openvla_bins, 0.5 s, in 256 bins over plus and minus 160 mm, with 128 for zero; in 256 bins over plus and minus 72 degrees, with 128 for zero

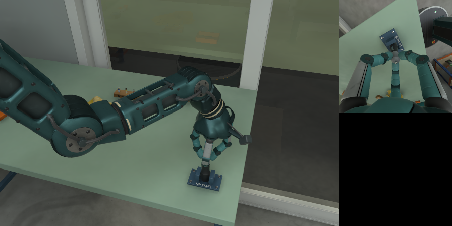R 98 116 834, -8 80 59, -96 10 -27, 15, tips 0 -16 151, 14 8 152, -13 8 152. Base. Camera 708, -3 -78 -62

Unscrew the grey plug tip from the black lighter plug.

128 128 128 128 126 126 0 128 122 131 137 132 133 120 133 133 128 128 128
